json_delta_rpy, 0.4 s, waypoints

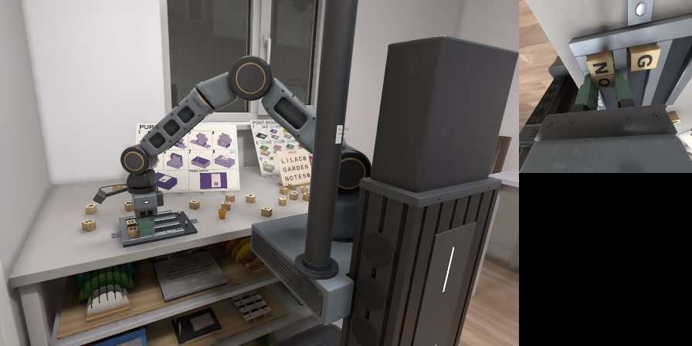R 304 449 773, -1 -1 -100, 100 0 -1, 28. Base. Camera -453 525 1119, 85 -47 -26, -48 -88 3

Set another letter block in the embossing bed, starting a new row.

{"arm": {"position": {"x": -0.1, "y": 1.4, "z": 5.7}, "rotation": {"roll": 0.1, "pitch": 0.0, "yaw": 0.0}, "grip": 0.46}}
